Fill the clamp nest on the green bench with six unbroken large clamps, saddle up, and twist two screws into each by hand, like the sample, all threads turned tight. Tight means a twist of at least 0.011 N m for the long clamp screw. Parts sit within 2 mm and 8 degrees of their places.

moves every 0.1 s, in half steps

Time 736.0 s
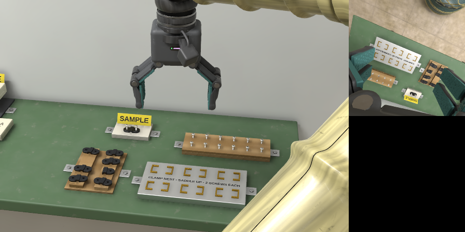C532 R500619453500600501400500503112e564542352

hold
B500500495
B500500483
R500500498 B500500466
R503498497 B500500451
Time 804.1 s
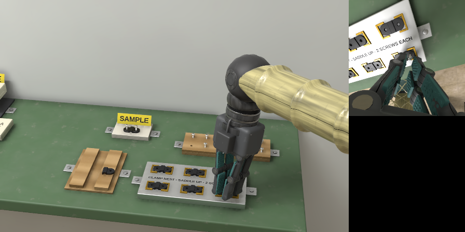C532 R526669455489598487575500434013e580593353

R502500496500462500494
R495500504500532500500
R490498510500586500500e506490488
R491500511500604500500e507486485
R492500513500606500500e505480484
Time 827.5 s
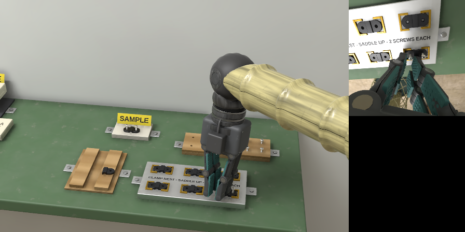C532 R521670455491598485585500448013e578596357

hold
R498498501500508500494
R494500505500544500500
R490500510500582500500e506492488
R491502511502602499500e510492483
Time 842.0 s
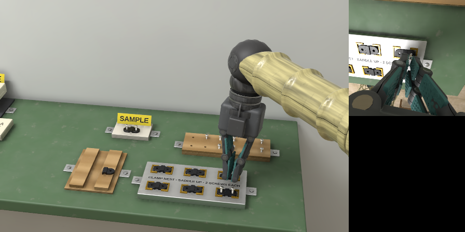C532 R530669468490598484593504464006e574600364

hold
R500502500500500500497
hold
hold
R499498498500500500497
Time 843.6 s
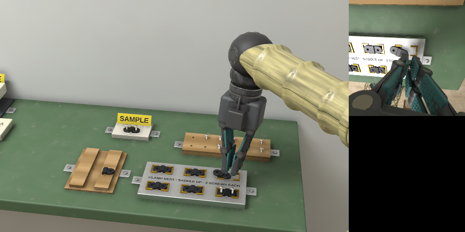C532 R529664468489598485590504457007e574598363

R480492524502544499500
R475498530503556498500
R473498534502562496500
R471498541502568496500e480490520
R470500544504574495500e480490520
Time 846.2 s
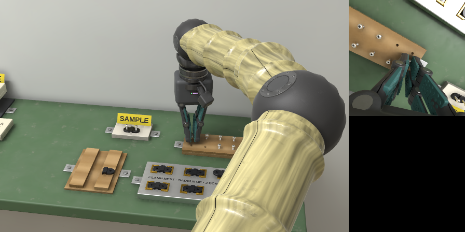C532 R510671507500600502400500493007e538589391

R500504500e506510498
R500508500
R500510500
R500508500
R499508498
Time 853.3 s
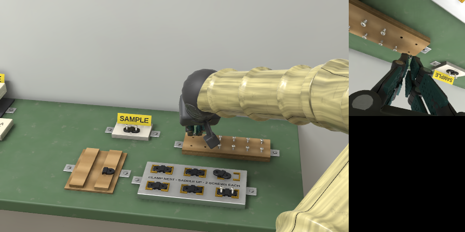C532 R511663501497576565400500495006e564574364

R511510477447520499500e470506534
R509520481437524502500e446504554
R507528485441522504500
R504528495455516503500
R503520498472510503500
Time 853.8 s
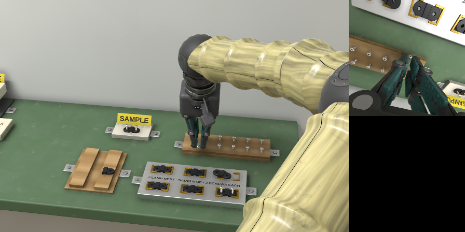C532 R514668497503597522401500513006e553577376

hold
hold
hold
R500502500
R500508500
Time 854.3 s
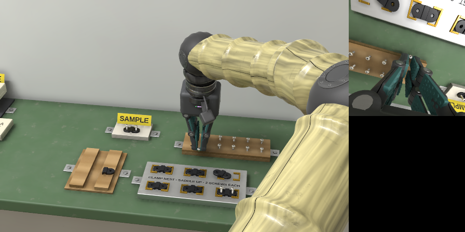C532 R514669497502598517401500515006e551578378

R500512500
R500512500
R500510503
R499504506
R501498509
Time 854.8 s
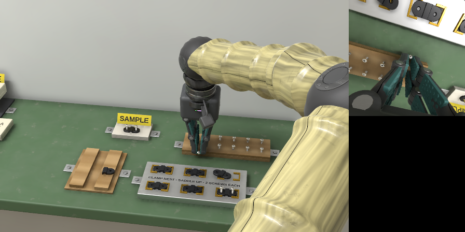C532 R514672497502598517401500515006e551579379

R501496509
R501496509
R501498509
R501500509
hold
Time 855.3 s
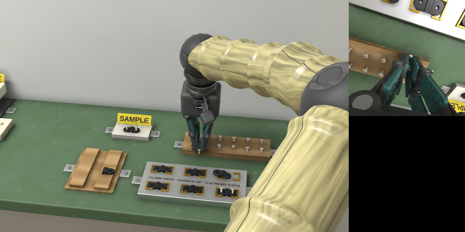C532 R514671499502599517401500515007e549580380

hold
hold
R501494502
R501490502
R500488500
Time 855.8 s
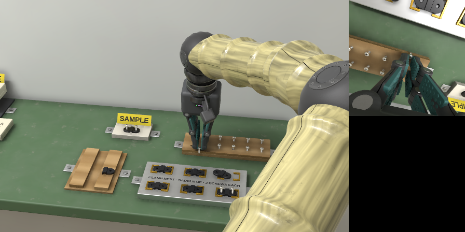C532 R514670500502598517401500515007e549580380

R498488501500498500500
R497486500500488500500e506504498
R496484501500476500500e509508496
R494482502500460500500e512512496
R494480505500446500500e513516498
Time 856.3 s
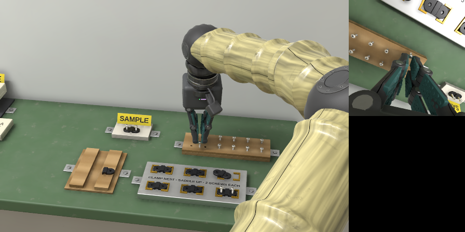C532 R513666500499599517400500492007e551581379

R495482506500434500500e514524499
R499488508500426500500e512534503
R501496509500422500500e511540505
R500504507500420500500e506540508
R498512501500422500500
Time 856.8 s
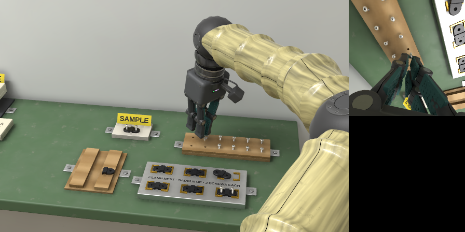C532 R513664502488599512429500430007e554589380

R496514498500426500500
R496512495500434500500e501534509
R496512495500446500500
R498512494500462500500
R496508495500478500500
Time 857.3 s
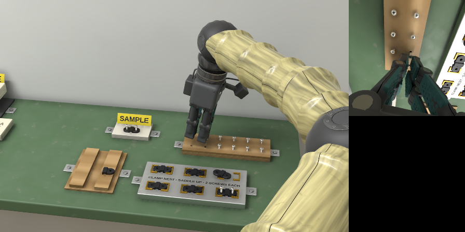C532 R513668501484599505470500404007e554596382

R499504498500490500500
hold
R500500500
hold
hold
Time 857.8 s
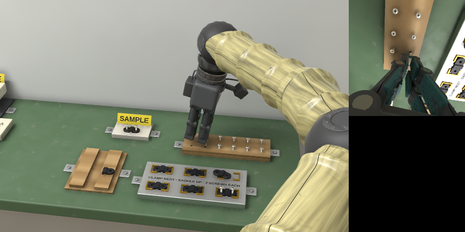C532 R512668500484599505473500404007e554597382

R500502500504500502500
R499508498507500502500
R499510498506500501500
R497510500503500500500
hold
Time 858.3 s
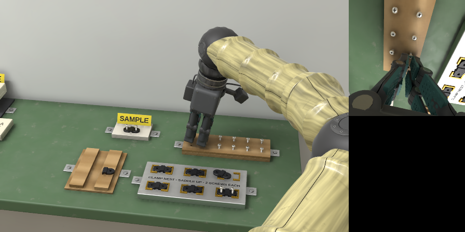C532 R512670500483598508473503404007e556598381

R500502500
hold
hold
R499500498500500500507
hold
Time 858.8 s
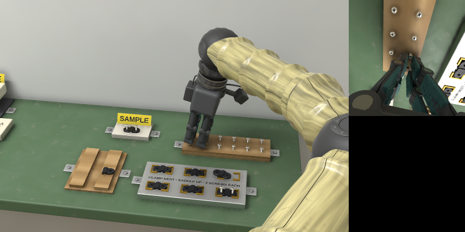C532 R512671500482598508473503404013e556598381

hold
hold
R500498500
R500490500
R500484500
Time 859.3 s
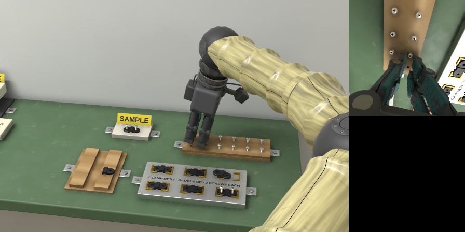C532 R513669500482598508473503404014e556597381

R500484500496500498500
R501490502492500499500
hold
R500500500
hold
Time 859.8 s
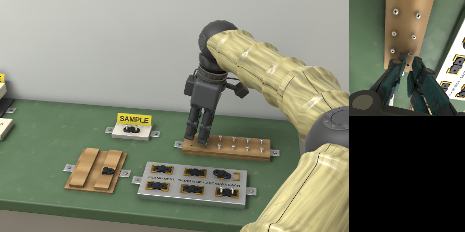C532 R513668500483598505473500404014e554596382

hold
hold
hold
hold
hold
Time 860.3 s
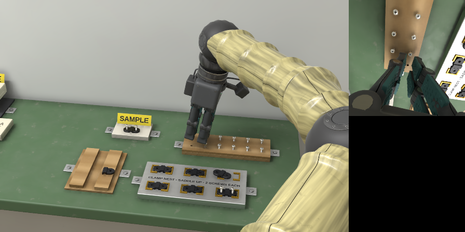C532 R513667500483598505473500404014e554596382

hold
hold
hold
hold
R499488496
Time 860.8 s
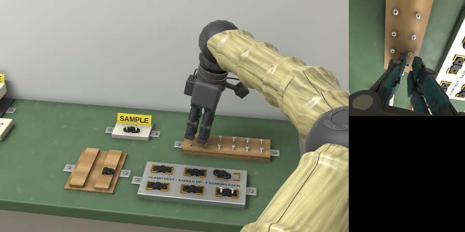C532 R513667500483598505473500404014e554596382

R503476488501502502508
R511478467502506506500e540494463
R516488444504508512500
R525496425505510516500
R526494414505512516500
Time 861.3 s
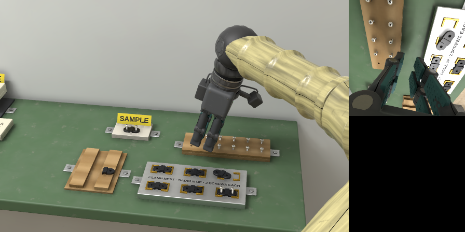C532 R517664487475596509466500406022e566594371

R524496418505512516500e580508409
R521498430505512516500
R516510451504510512500
R508514470503506508500
R501512487
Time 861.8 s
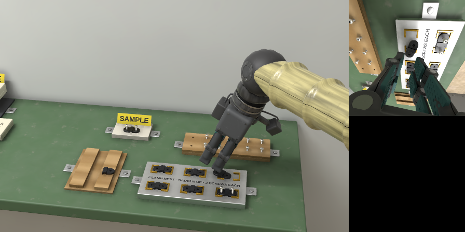C532 R521665474466593516458501409022e581596353

hold
hold
hold
R501506502498506501500
R501514502498510501500
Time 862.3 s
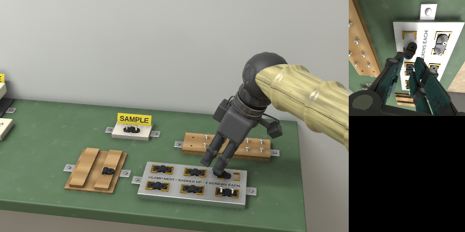C532 R522666474466593516456500410022e582597352

R501518502500508500500
R501516502500506500500
R500510500
R498506501
R498504501
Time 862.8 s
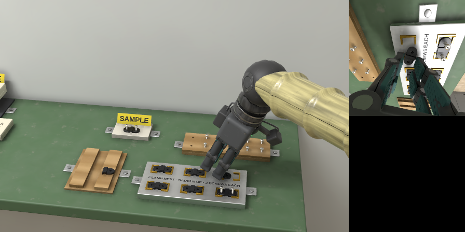C532 R522670474467593517453499412022e582598352

hold
R500498500500500500490
hold
hold
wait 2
R499500498502500499493
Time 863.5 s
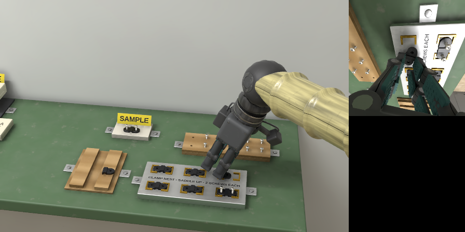C532 R522670474467593517453499412017e582598352

R499500498502500499504
hold
hold
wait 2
R498486501497496502500e500508503
R501474502494490505500
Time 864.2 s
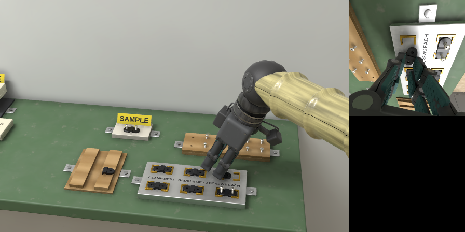C532 R522669474466593517454499411017e582598352

R513474501488474511500
R524484500480460517500
R521504502477458516500
R508520504481466511500
R500518500489480505500
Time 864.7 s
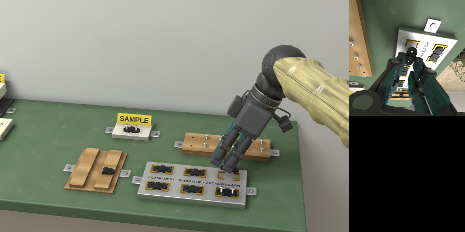C532 R526667474454588491483481403017e576604362

hold
hold
hold
hold
hold
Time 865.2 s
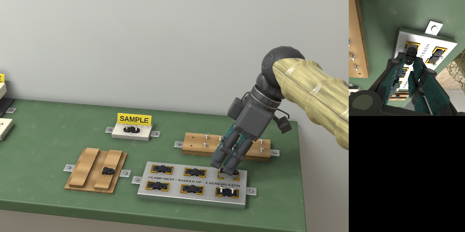C532 R526668474454588488486479403017e575605363

R499502498
R497506500
R498508501
R498508501e502512499
R500506500
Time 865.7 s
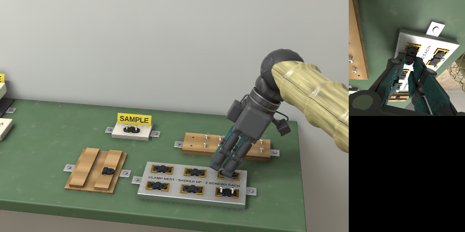C532 R526670474454588488486479403017e575606363

R503502500
R503500500506500498500
R498502497516500491500
R496504495525500487500
R495504494527498486500
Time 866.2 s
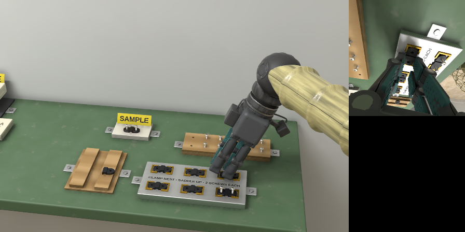C532 R526671473460592500485493401017e578605359

R496504495520500490500
R499502498509500496500
hold
hold
R502502499500500500510
R504500499500500500505
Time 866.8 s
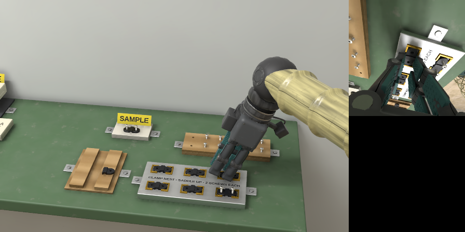C532 R526671473463593506485500401019e581603355

R501486502500498500500
R492472506500492497488e491490511
R480462524500478493500e472488536
R473466547499464488500e445486567
R463482571500454483500e419488596
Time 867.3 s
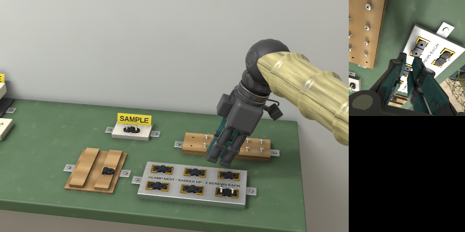C532 R523664478466594500500500400014e575601362

R457494583501448482500e403498605
R459502579504446482500
R467508566505450484500
R479516545505460486500
R488524524504474492500
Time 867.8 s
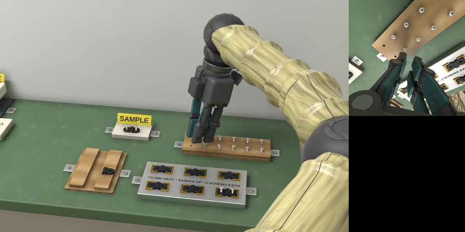C532 R514665496482598491543500410014e553601384

R497518510504488495500
R500506503
hold
R497498500500500500500
R500500500
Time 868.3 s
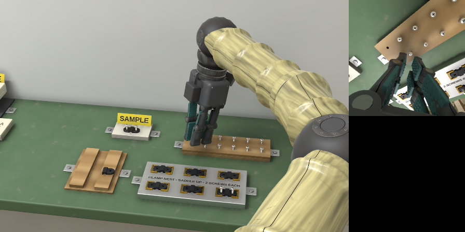C532 R513668497485598491548500412014e551601385

R500508500500498500500
R500516500500496500500
R500516500
R500512500
R499506498
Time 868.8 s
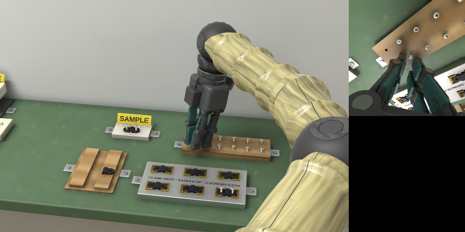C532 R513671497485598491550500413014e551603386

hold
hold
R500500500500500500493
hold
hold
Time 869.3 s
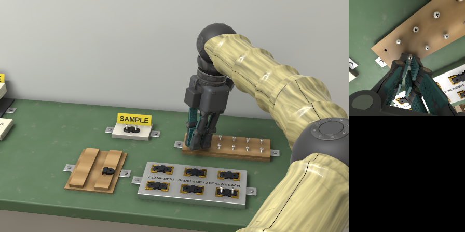C532 R513671497485598491550500413007e551603386

hold
hold
R500500500500500500497
R500500500500500500505
hold
hold
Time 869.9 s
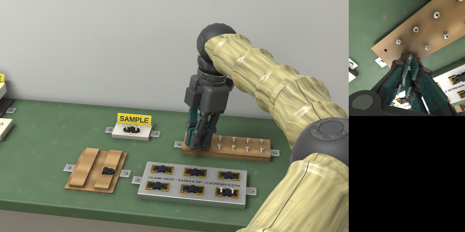C532 R513671497485598491550500413007e551603386

hold
hold
R499484498500498500500e502498499
R502468493500494500500e505488494
R516460471500480500500e524480478
R530462443500466500500e547478459
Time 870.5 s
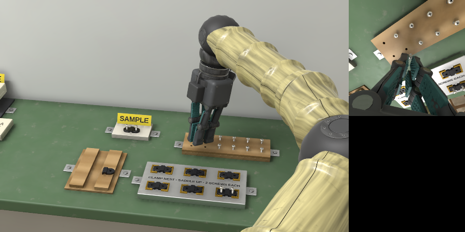C532 R515665493486599490558500419007e553601384

R545476415500452500500e568482438
R554492401498442501500e576490427
R555500403497440502500e570496429
R549502417497444502500e555498440
R532510445497456500500e535504460
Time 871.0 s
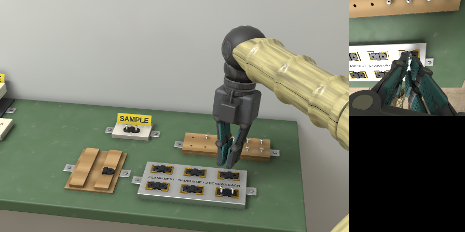C532 R529663470492599485590501456007e571598366

R518520467499470498500
R507522485
R502512496498496501500
R500504500
hold
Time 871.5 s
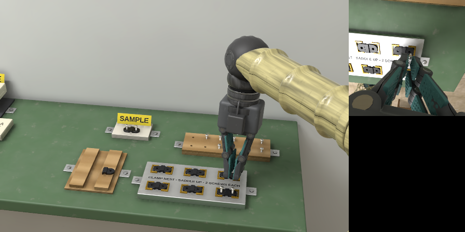C532 R530667467494598483594500465007e574599364

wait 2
R497500500501500502500
R496502501501500504500
hold
R498502501
R498502501
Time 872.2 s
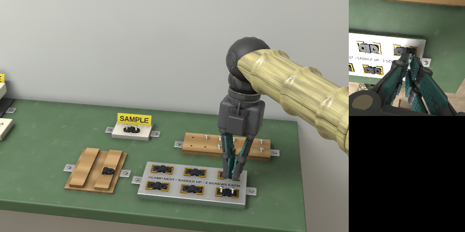C532 R530667468492598484594502465007e574600363

hold
R500500500
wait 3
R500502500
R500504500
R500506500
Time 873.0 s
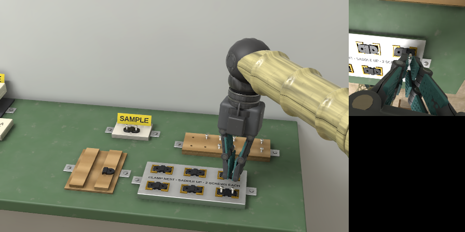C532 R530668468492598484594502465007e574600364

R497506500
hold
hold
R500500500
hold
hold
R500502500
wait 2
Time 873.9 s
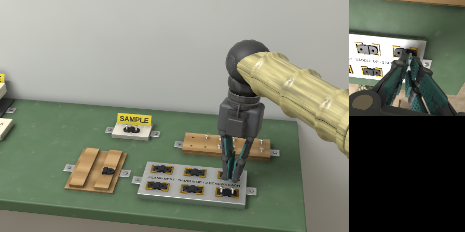C532 R530669468492598484594502465007e574601364

R492504503498542497507e502500496
R486504508498586494500e504496495
R485504511499604496500e507494490
R489504513500606500500e511490482
R491504514500608500500e510488483
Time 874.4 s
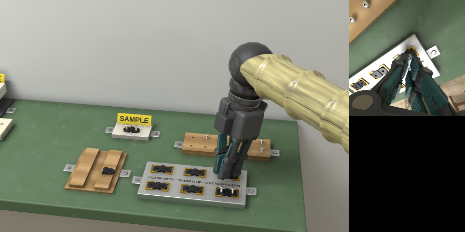C532 R527669470484598493541500409007e575599362

R495502516500608500500e508482484
R497502517500604500500e509480481
R501502514500602500500e507480485
R505502514500598500500e503476488
R507502512500596500500e499470491
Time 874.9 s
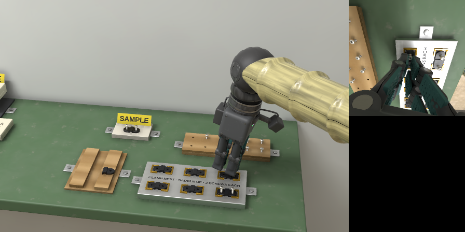C532 R527669474485598508450500413007e577593358

R508500511500596500500e495468494
R509502509500596497500e492466496
R510502507500588497500e490468500
R508500504500570500500
R503500500500524500510
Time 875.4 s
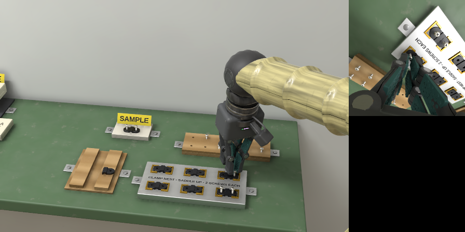C532 R530669476495598517405500470007e575585357

R493500498500460500505
R488500494500418500500e512534499
R487498492498404501500e513544501
R489498488498402501500e508538504
R492498489501402502500e505530506
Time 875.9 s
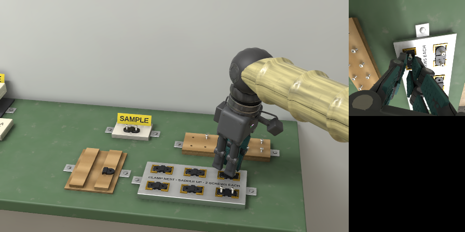C532 R527669474485599508451500413012e577592358

R492498486501402502500e501528509
R497500485500400500500e496526515
R499500486500396500500e493522515
R501498484500394500500e493522515
R505498484500396500500e492516516
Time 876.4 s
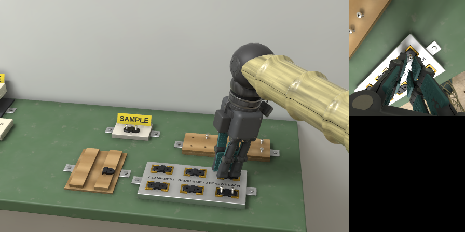C532 R527669470484599493543500410012e576598361

R508500487500398500500e489510518
R507498492498414501500e489508515
R504498495498442501495
R498500501500508500500
R492500506500570497500e508492487
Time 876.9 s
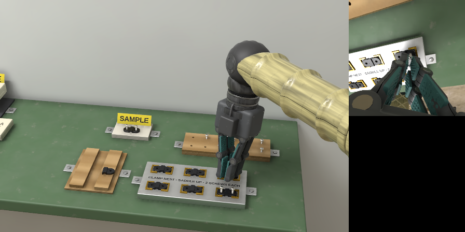C532 R528669469488598487573500431007e574600363

R491500511500600497500e509490486
R492500516500606500500e510488483
R495500516500604500500e508484484
R498500514500602500500e508482484
R501500514500600500500e507480485
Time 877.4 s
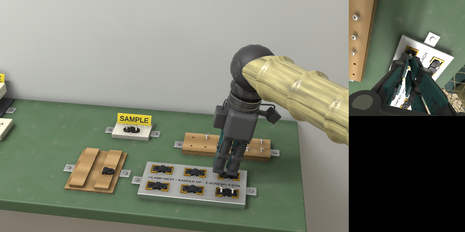C532 R527669473483599502487499401007e576596359

R505500514502600499500e503474488
R507500512502598499500e500470490
R508500511500596500500e495468494
R510500510500596500500e492466496
R510500507500588500500e490468500
